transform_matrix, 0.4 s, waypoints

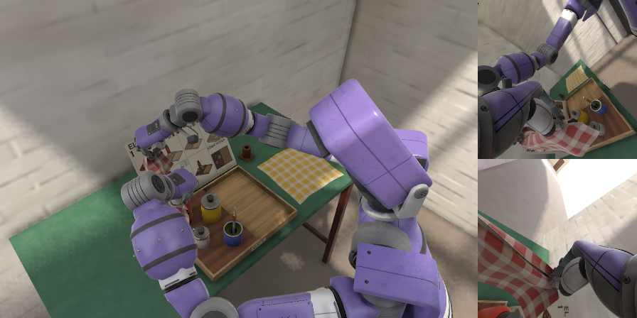R 676 -91 416, 25 -22 -94, 81 59 8, 0, tips 16 40 122, 22 47 124, 4 48 126, -13 47 122. L 514 39 417, 23 -23 -95, 35 93 -13, 0, tips 14 -37 123, 21 -48 125, 4 -46 125, -13 -48 122. Base. Camera 182 594 1154, 22 -69 -68, -95 -31 0
right matrix: -0.537 0.806 0.248 0.676 0.780 0.586 -0.218 -0.091 -0.321 0.076 -0.944 0.416; gripper: 0.000; thumb: 0.016 0.040 0.122; index: 0.022 0.047 0.124; middle: 0.004 0.048 0.126; ring: -0.013 0.047 0.122
left matrix: -0.908 0.348 0.235 0.514 0.298 0.928 -0.225 0.039 -0.296 -0.135 -0.946 0.417; gripper: 0.000; thumb: 0.014 -0.037 0.123; index: 0.021 -0.048 0.125; middle: 0.004 -0.046 0.125; ring: -0.013 -0.048 0.122
base: 0.000 0.000 0.000

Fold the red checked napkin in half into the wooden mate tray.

right matrix: -0.536 0.806 0.249 0.675 0.780 0.586 -0.218 -0.091 -0.322 0.078 -0.944 0.416; thumb: 0.020 0.069 0.107; index: 0.018 0.027 0.114; middle: 0.005 0.037 0.119; ring: -0.013 0.048 0.122
left matrix: -0.907 0.347 0.236 0.513 0.297 0.928 -0.225 0.039 -0.297 -0.134 -0.945 0.417; gripper: 0.001; thumb: 0.020 -0.070 0.106; index: 0.018 -0.027 0.114; middle: 0.005 -0.036 0.119; ring: -0.013 -0.047 0.122
base: -0.011 -0.054 0.000
